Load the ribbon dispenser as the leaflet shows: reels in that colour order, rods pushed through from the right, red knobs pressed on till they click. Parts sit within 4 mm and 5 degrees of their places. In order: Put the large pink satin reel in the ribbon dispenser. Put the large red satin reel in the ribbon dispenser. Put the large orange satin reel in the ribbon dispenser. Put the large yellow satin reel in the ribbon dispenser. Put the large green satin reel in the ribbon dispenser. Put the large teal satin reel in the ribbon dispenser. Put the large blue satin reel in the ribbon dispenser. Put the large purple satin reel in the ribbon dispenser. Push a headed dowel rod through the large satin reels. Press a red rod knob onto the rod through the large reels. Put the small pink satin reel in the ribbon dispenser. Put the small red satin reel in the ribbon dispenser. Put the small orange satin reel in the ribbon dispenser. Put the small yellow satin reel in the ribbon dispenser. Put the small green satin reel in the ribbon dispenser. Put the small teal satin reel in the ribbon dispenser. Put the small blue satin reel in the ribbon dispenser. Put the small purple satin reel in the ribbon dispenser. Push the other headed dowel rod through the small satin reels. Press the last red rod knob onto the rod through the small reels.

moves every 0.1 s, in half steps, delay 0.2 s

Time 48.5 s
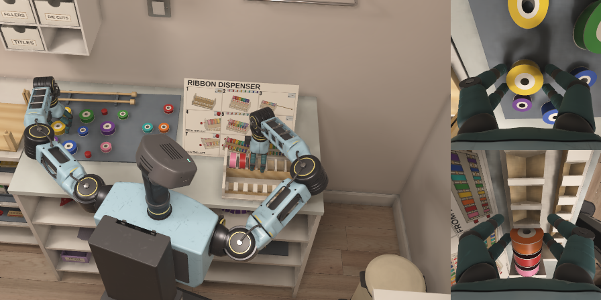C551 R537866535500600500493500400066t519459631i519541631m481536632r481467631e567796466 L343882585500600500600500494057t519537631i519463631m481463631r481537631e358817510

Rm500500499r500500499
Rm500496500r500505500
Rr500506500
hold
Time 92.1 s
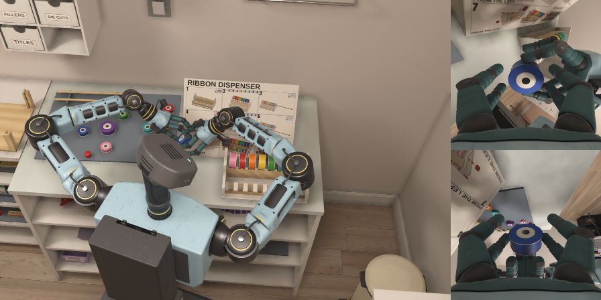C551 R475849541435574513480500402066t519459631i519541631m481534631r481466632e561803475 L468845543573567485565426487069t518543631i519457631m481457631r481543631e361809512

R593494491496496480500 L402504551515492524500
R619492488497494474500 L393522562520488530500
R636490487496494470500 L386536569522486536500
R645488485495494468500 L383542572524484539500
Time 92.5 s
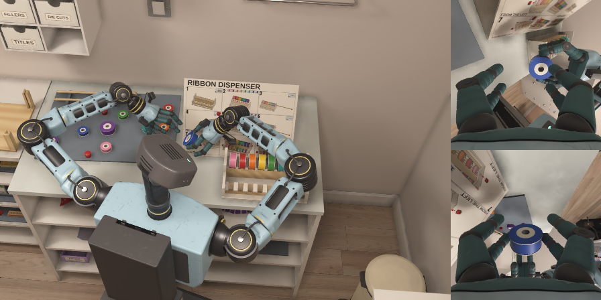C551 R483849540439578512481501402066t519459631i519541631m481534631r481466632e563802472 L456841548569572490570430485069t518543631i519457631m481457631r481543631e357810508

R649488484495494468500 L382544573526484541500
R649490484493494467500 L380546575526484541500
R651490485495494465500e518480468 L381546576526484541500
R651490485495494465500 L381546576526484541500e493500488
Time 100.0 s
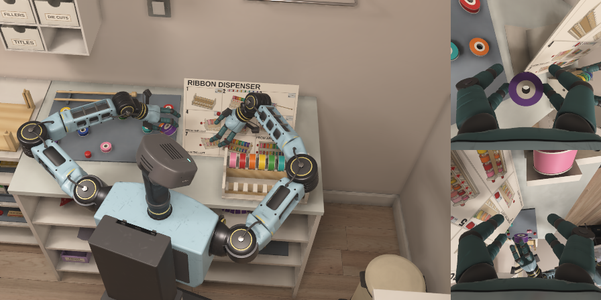C551 R501845549444582510482500402066t519459631i519541631m481542631r481458631e563803473 L454852567560573532580444478069t518543631i519457631m481466631r481535631e357811508

L612472457500510474500
L602482466499506483500
L587490473
L566494480
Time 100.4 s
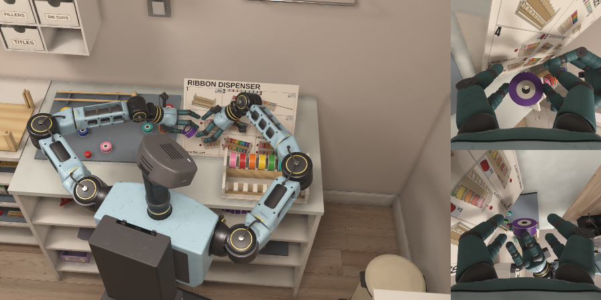C551 R489843551435575513480500402066t519459631i519541631m481542631r481458631e560805476 L474846559574561527567431474069t518543631i519457631m481466631r481535631e364809515

L547496485
L528498490
hold
hold
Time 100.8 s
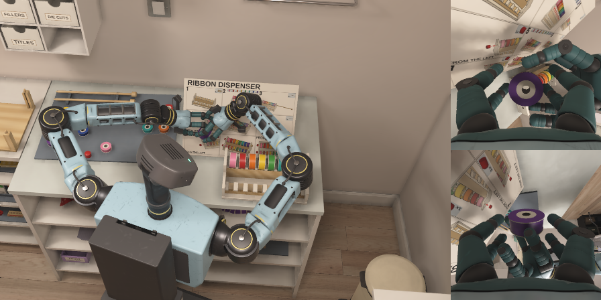C551 R489843552434574513480500402066t519459631i519541631m481542631r481458631e560805476 L487844556578558525563427473069t518543631i519457631m481466631r481535631e372806520

hold
hold
Rt500507500i500492500
Ri500489500
hold
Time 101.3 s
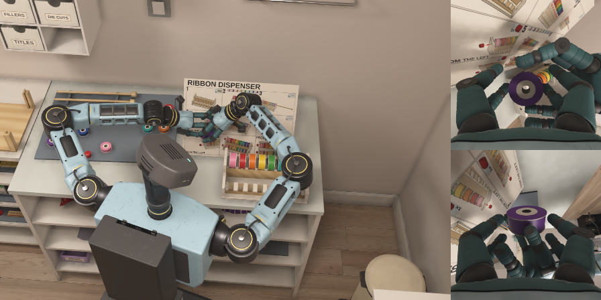C551 R489843551434574513480500402066t519459631i519541631m481542631r481458631e560805476 L490844555578557525562427473069t518543631i519457631m481466631r481535631e373806520

Ri500490500
Rt500502500i500486499
Rt500503500
Rt500505500
Rt500506500i500487498
Rt500508499
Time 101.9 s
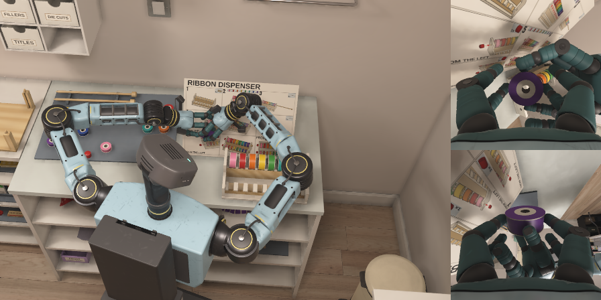C551 R489843551434574513480499402053t519465631i519534632m481542631r481458631e560805476 L490844555578557526562427473069t518543631i519457631m481466631r481535631e373806520

Rt500509499
hold
hold
Lm500504500r500496500
Lm500501500r500501500
Lm500499500
Lt500498500i500501500
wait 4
L496494498
L486488499m500501500
R505500496 L469476500500498500500
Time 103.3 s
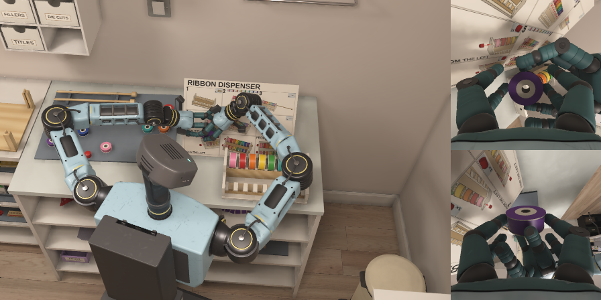C551 R489843551434574513480500402053t519466631i519535632m481542631r481458631e560805476 L490844555578557525562427473067t518541631i519458631m481464632r481536631e373806520

R512500496500500497500 L448466503499496498500
R532500489501498492500 L430466513496490501500
R560498485500498484500 L415480525490480500500m500496500r500504500
R590498478497496477500 L404498540486470501500m500494500r500505500
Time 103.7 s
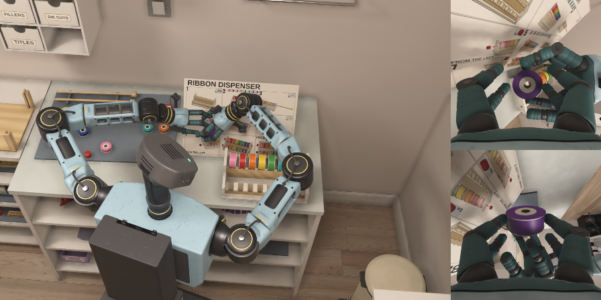C551 R490843551435575513480500402053t519466631i519535632m481542631r481458631e560805476 L484841556578557526562426474067t518541631i519458631m481464632r481536631e370806518

R617500472496494470500e524474470 L397514551483460501500i500501500e450516458
R632500469495494465500 L395524558481454502500
R640500466495492463500 L393530562481450502500
R644498465494492461500 L391534563480450504500
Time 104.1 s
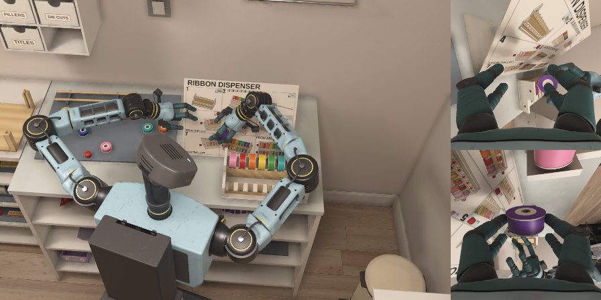C551 R503843548444582511482501402053t519466631i519535632m481542631r481458631e564802472 L469840562573559534565425490067t518541631i519458631m481460632r481541631e361809512

R647498465494492461500 L391536563480450504500
R647500465494494461500 L390536564480450504500
R647500465494494461500 L391534566480448504500
R646500464494494461500 L391534566480448504500
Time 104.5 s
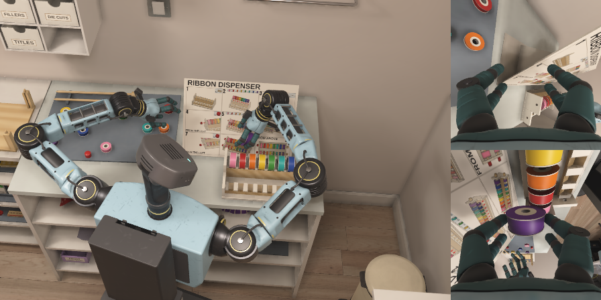C551 R526844543461592507487502401053t519466631i519535632m481542631r481458631e568799466 L452846572562564545565426515066t518541631i519458631m481459632r481541631e355812506

R647500465493492459500e511484476 L391534566480448504500
R643500466494492461500e509484477 L391534566478448502500
R638502467494494461500 L391534566478448502500
R622510470495494465500 L389534567480448504500
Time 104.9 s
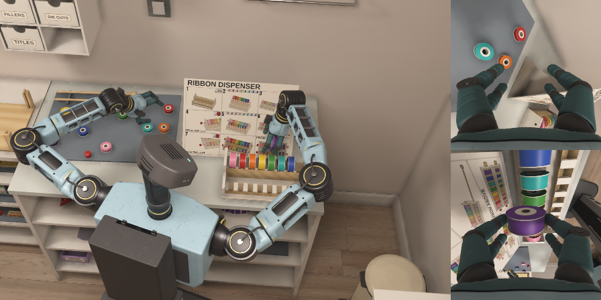C551 R549844538480598504490502400053t519466631i519535632m481542631r481458631e571797461 L435851583548570552559430540066t518541631i519459631m481459632r481541631e352814503

R599520476496496473500 L389532567480448504500e511494514
R569534483496496480500 L389532567480450504500e515488519
R540546488 L391532566480450504500
R518552493 L389532567480448504500
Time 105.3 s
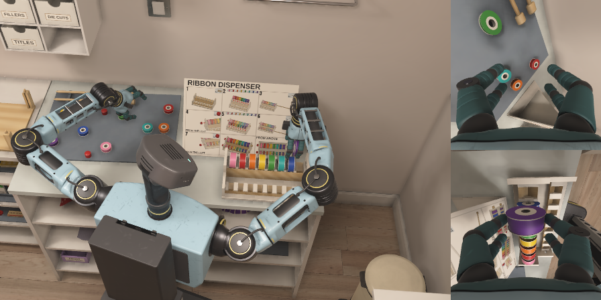C551 R568846534496600501493501400053t519466631i519535632m481542631r481458631e573796457 L418857593533577555545436562066t518541631i519459631m481459632r481541631e352815503

R505554496 L389532567480448504500
R502548496 L389532567480448504500
R500538497 L392534567480450504500
R500526497 L400534564483452504500
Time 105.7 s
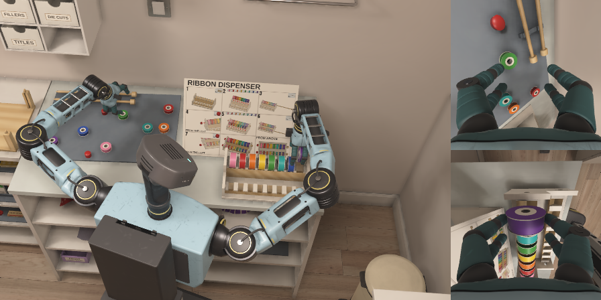C551 R571854534500600500494500400053t519466631i519535632m481542631r481458631e575798457 L401862604518584552527445579066t518541631i519459631m481459632r481541631e355813506

L415536557485458504500
R500506497 L434534546488468504500
L460528533
L478520521497488503500
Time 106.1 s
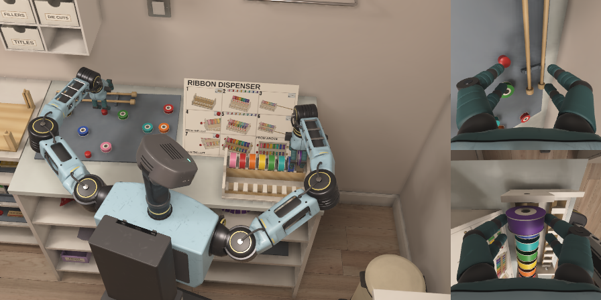C551 R571858534500600500494500400053t519466631i519535632m481542631r481458631e575800457 L385868614505589546507454588066t518541631i519459631m481459632r481541631e362813513

L492512509
hold
L500502500
hold
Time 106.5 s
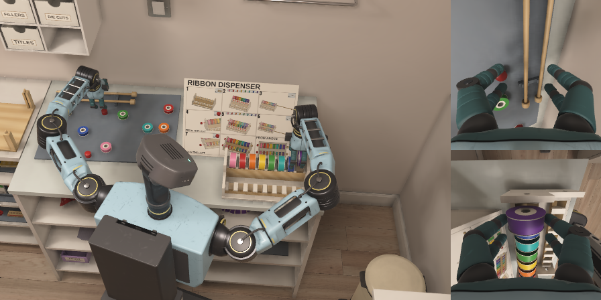C551 R571858534500600500494500400053t519466631i519535632m481542631r481458631e576800457 L381872617501590544502456590066t518541631i519459631m481459632r481541631e367814518

hold
hold
R500508497 L502500499t500495500i500505500m500504499r500495500
R501516494 L500502500
R501530494 L501504502t500495500i500505500m500504500
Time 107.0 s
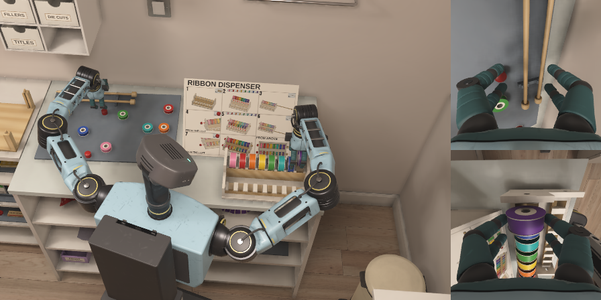C551 R571858534500600500494500400053t519466631i519535632m481542631r481458631e576800457 L381872618501590544501456590066t518541631i519459631m481459632r481541631e367814518

R501538494 L501506502497500500500t500495500i500505500m500505500r500495500
R500538497 L501508502t500495500i500505500m500505500r500495500
R500530497 L500510503t500495500i500505500m500505500r500495500
L500510503t500495500i500505500m500505500r500495500
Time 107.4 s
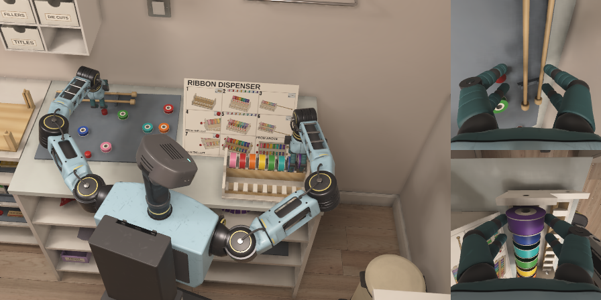C551 R571863533500600500494500400053t519466631i519535632m481542631r481458631e576802457 L381873618501590543502457590053t518534631i519464631m481464631r481536631e368814519

R500508497 L501508504498502501500t500495500i500505500m500505500r500495500
L501508504t500495500i500505500m500505500r500495500
L503510503497500500500t500495500i500505500m500505500r500495500
L501512504497500500500t500495500i500505500m500505500r500495500
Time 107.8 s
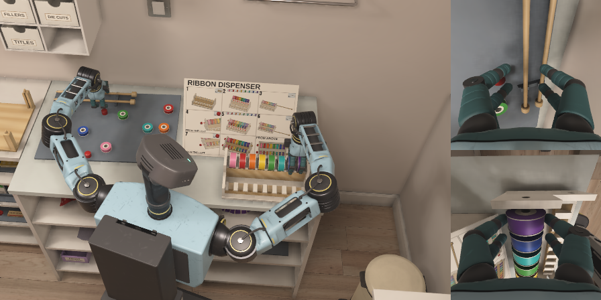C551 R571866533500600500494500400053t519466631i519535632m481542631r481458631e576803457 L381875619501591542502458591042t518528631i519470631m481469631r481530631e370815520

L501516504t500495500i500505500m500505500r500494500
L501520507t500495500i500505500m500505500r500494500
L499524508t500495500i500505500m500505500r500494500
L502526509t500495500i500505500m500505500r500494500
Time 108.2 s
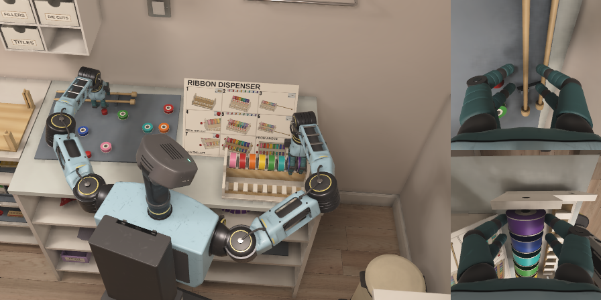C551 R571866533500600500494500400053t519466631i519535632m481542631r481458631e576803457 L381877620501591541502459591030t518522631i519475631m481475631r481524631e373816522

L502524509t500495500i500505500m500505500r500494500
L501518507t500495500i500505500m500505500r500494500
L501512504t500495500i500505500m500505500r500494500
Lt500495500i500505500m500505500r500494500
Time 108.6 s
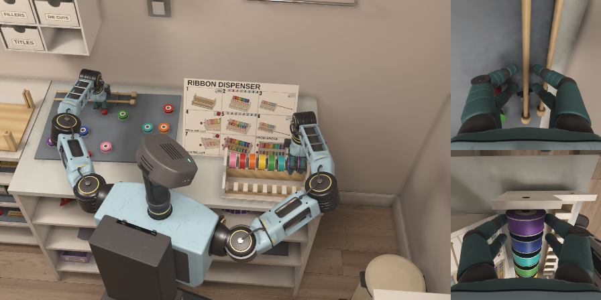C551 R571866533500600500494500400053t519466631i519535632m481542631r481458631e576803457 L381881622501591541502459591019t518516631i519481631m481480631r481517631e376819523

L500506500t500495500i500504500m500505500r500494500
Lt500495500i500504500m500504500r500494500
Lt500495500i500504501m500504501r500494500
Lt500497499i500502499m500502499r500496498
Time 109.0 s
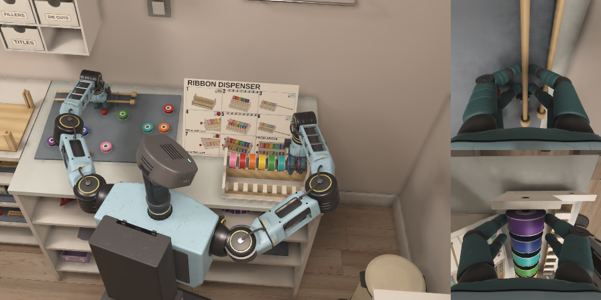C551 R571866533500600500494500400053t519466631i519535632m481542631r481458631e576803457 L381882623501591541502459591007t518510631i519487631m481487631r481511631e377820524

Lt500493496i500510495m500510495r500489494
Lt500489493i500517491m500517491r500482489
Lt500487493i500519490m500520490r500479488
hold
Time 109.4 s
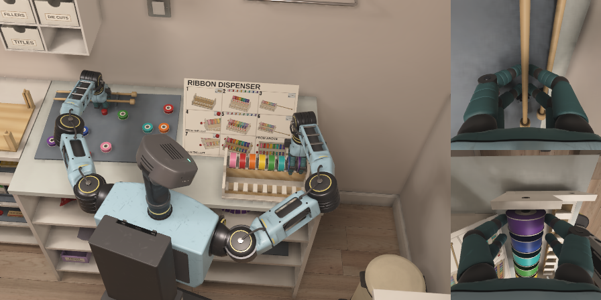C551 R571866533500600500494500400053t519466631i519535632m481542631r481458631e576803457 L381883623501591541502459591000t518505630i519492629m481492629r481505629e378820525

Lt500501503i500498503m500499502r500500502
L501496494m500500502
Li500500502m500501502
Li500504501m500503501
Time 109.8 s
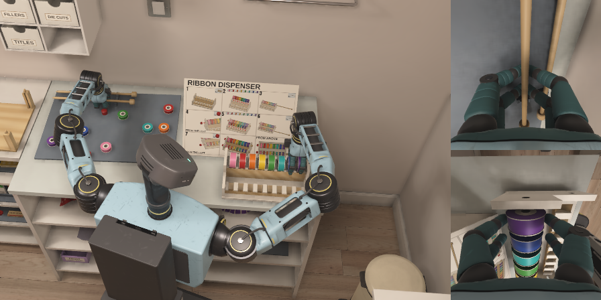C551 R571866533500600500494500400053t519466631i519535632m481542631r481458631e576803457 L381883623501591541502459591000t518505630i519493630m481492630r481504630e378820525

Lt500497499i500503499m500503499r500496499
L500498497t500491495i500512494m500512494r500487494
Lt500486492i500519489m500519489r500480489
Lt500485492i500521488m500521488r500478487
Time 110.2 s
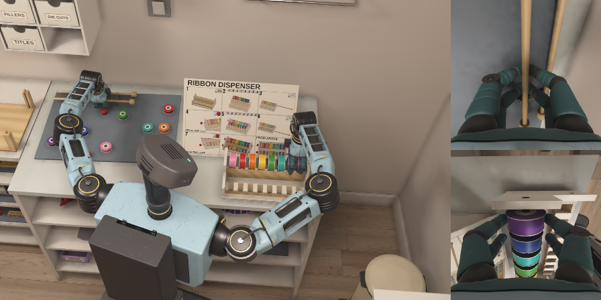C551 R571866533500600500494500400053t519466631i519535632m481542631r481458631e576803457 L381883623501591541502459591000t518506632i519493632m481492632r481506631e377820524

hold
Rt500488500i500510500
Rt500482498i500515499
Rt500477497i500517499
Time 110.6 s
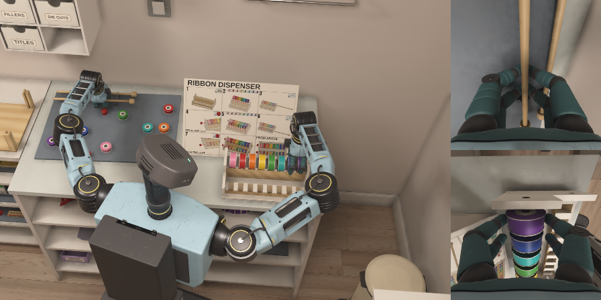C551 R571866533500600500494500400053t519466631i519535632m481542631r481458631e576803457 L381883623501591541502459591000t518503630i519494630m481494630r481503631e377820524

Rt500494499i500506499
Rt500506501i500497500
Rt500512502i500494500
Ri500495500
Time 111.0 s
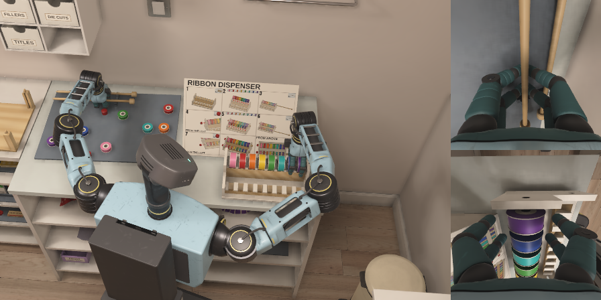C551 R571866533500600500494500400084t519447630i519548631m481542631r481458631e576803457 L381883623501591541502459591000t518503630i519494630m481494630r481503631e377820524

Ri500497500
Rt500502500
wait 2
R500488497 L502486496
R499476498 L502472493
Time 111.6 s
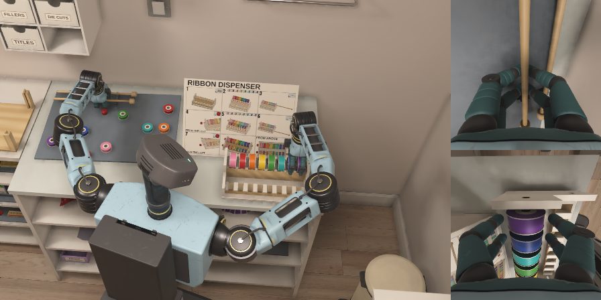C551 R571866533500600500494500400068t519458631i519542631m481542631r481458631e576803457 L381883623501591541502459591000t518503630i519494630m481494630r481503631e377820524

R493458498504500499500 L512456483
R487446497510500497500 L523446465497498500500e469462481
R477444498521500494500 L543446442494498499500e455458470
R467448501531500490500e511474463 L563452415492498499500e446458462
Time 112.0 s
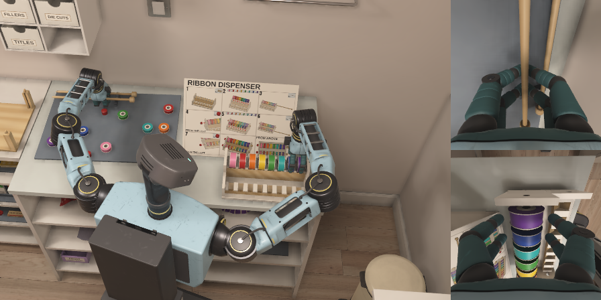C551 R571862533500600501494501400068t519458631i519542631m481542631r481458631e576802456 L382879622501591541502459591000t518503630i519494630m481494630r481503631e376818524

R458456503538500490500 L577462396490498500500
R453464502541498487500 L587468385490498500500
R448468503544498487500 L590472380489498499500
R446470503545498486500 L592472379489498499500
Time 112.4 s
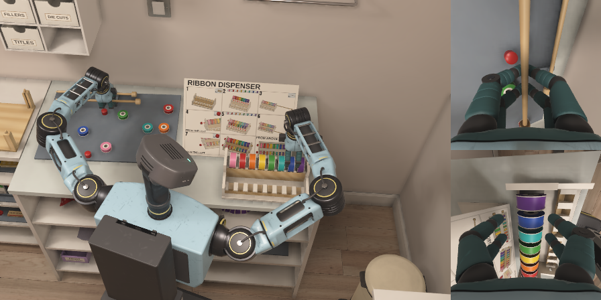C551 R566854534506598517495517402068t519458631i519542631m481542631r481458631e578798451 L391872610500593538501462593000t518503630i519494630m481494630r481503631e367812518

R446470503547498488500 L592472379486498499500
R446470503548498486500 L592472379486498499500
R446470503547498488500 L592472379487496500500
R446470503547498488500 L595474379487496500500e504480499
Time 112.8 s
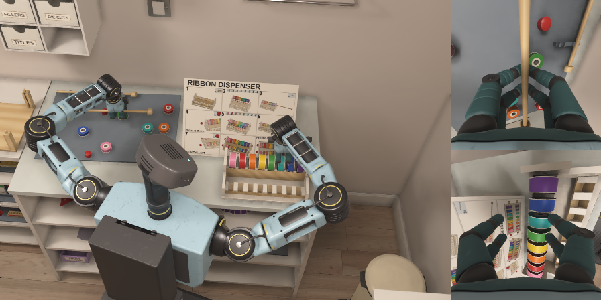C551 R558850536513591540498541409068t519458631i519542631m481542631r481458631e580797444 L406868591500594533500467594000t518503630i519494630m481494630r481503631e361810512

R448472503544498487500e501494486 L596474383487496500500
R451476504541498487500 L602474391486498499500
R460480502534498491500 L612476406486498499500
R470486501525498493500 L623476423486498499500
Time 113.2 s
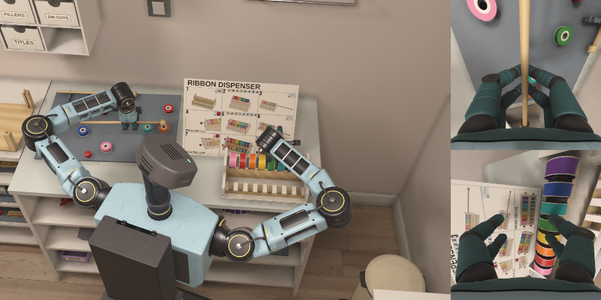C551 R550845537519577561502562421068t519458631i519542631m481542631r481458631e582797440 L420864573499596528497472596000t518503630i519494630m481494630r481503631e360808511

R482490500516498497500 L634478437487498500500
L641478445487498500500e604456555
L644478449489498499500
L647476452487496497500
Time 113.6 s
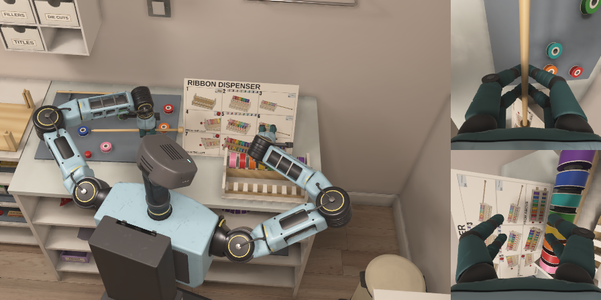C551 R545843538522567571505571430068t519458631i519542631m481542631r481458631e581796440 L439860562499598522496478598000t518503630i519494630m481494630r481503631e368802516

L647476452487496497500
L647478452487498497500
L647478452490498498500
L648478454490498498500
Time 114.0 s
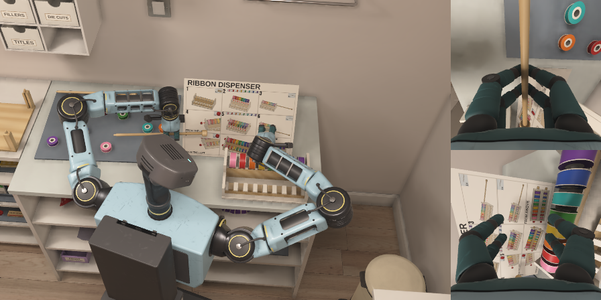C551 R545842538521567571506572431068t519458631i519542631m481542631r481458631e581796439 L461856555499599515494485599000t518503630i519494630m481494630r481503631e386796524

L648478454490498498500e641490502
L647478452489498496500
L643478453489498496500
L632480457490496498500
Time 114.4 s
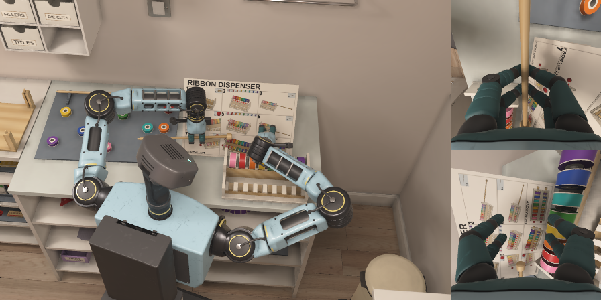C551 R545842538521567571506572431068t519458631i519542631m481542631r481458631e581796439 L484853548498599510493490599000t518503630i519494630m481494630r481503631e407794527

L609484463493498498500
L581488470495498497500
R497498500 L549492481
hold
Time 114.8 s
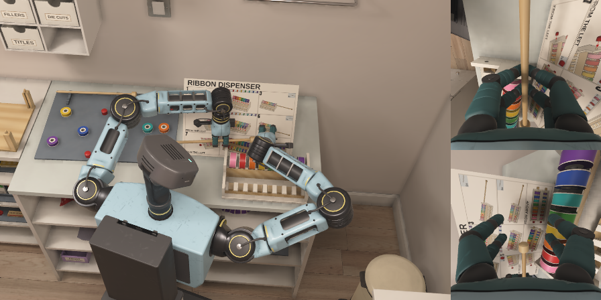C551 R545842538521567571505572431068t519458631i519542631m481542631r481458631e581796439 L504850542498600505492495600000t518503630i519494630m481494630r481503631e428795524

hold
hold
hold
hold
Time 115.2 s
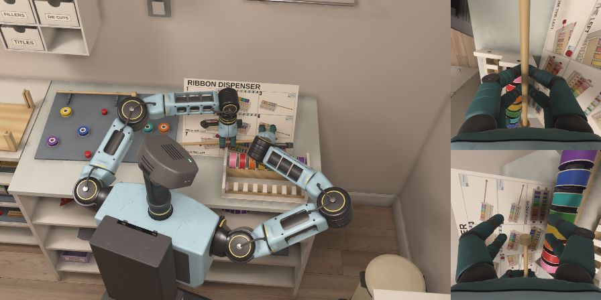C551 R545842538521567571506572431068t519458631i519542631m481542631r481458631e581796439 L508850540500600504491496600000t518503630i519494630m481494630r481503631e433795522

hold
hold
L496500501
R494498499
L496500501
L496500501
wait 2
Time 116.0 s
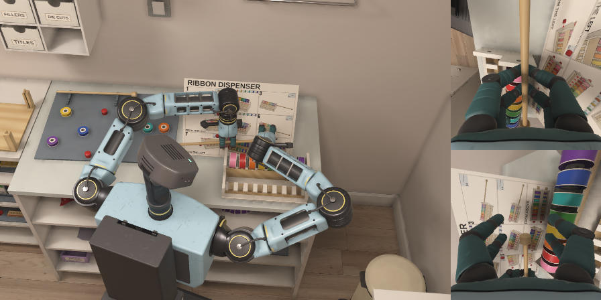C551 R545842538521567571506572431068t519458631i519542631m481542631r481458631e581796440 L508850541500600504491496600000t518503630i519494630m481494630r481503631e433795522

hold
B501497496
B503486483
R502500499 B506472466
B508462454
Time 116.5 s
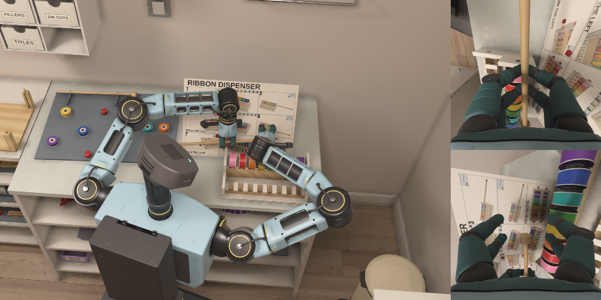C551 R545842538521567571505572431068t519458631i519542631m481542631r481458631e582796439 L509850541500600504491496600000t518503630i519494630m481494630r481503631e434796522

B508462454
B506471465
B503486484
L480496504499500498500
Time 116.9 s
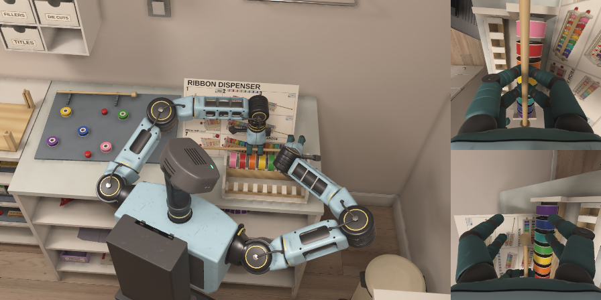C551 R573843524529567568497572431068t519458631i519542631m481542631r481458631e596796422 L537850532500600504503496600000t518503630i519494630m481494630r481503631e459796522

hold
R498500501499500498500 L497500500
R509502495
hold
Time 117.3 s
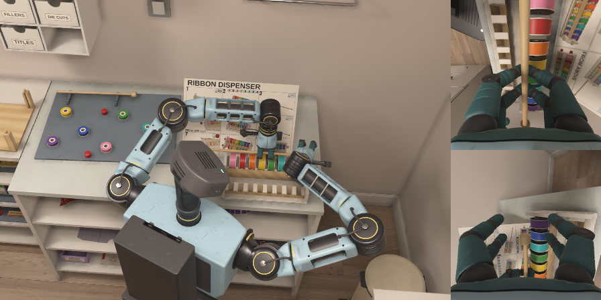C551 R577842521532567567496572431068t519458631i519542631m481542631r481458631e600796419 L541850530501600504506496600000t518503630i519494630m481494630r481503631e465795522

hold
hold
hold
hold
